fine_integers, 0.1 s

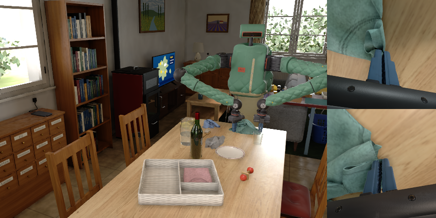R 577 15 17, 0 0 -100, 90 -43 0, 5. L 552 205 36, 0 0 -100, -18 98 0, 2. Base. Camera 2613 394 811, -86 -42 -30, -44 90 0
57708,1450,1657,-26564,-16699,-16,456,55156,20540,3566,2865,-31281,-67,244,0,0,0

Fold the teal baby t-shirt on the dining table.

57455,1432,1330,-26586,-16697,-8,0,55149,20524,3591,2854,-31285,-67,0,0,2,0
